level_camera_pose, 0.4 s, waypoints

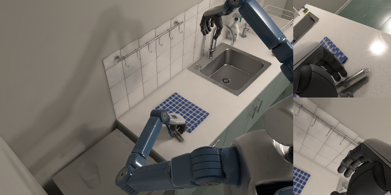R 318 809 1274, 0 100 -1, -65 1 76, 50, tips 22 31 176, 30 102 178, 6 103 178, -18 103 173, -39 106 155. L 120 1398 1012, 0 100 0, -85 0 -53, 41, tips 21 -36 177, 30 -98 178, 6 -98 178, -18 -99 173, -39 -102 155. Camera 1425, -4 72 70, 100 6 0
R580702568500600499435501576050t500500500i500500500m500500500r500500500l500500500 L530849503500600500415500447041t500500500i500500500m500500500r500500500l500500500

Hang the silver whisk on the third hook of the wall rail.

R580702568500600500435500576050m500499499 L530851503500600500415500447041t500501500i500499500
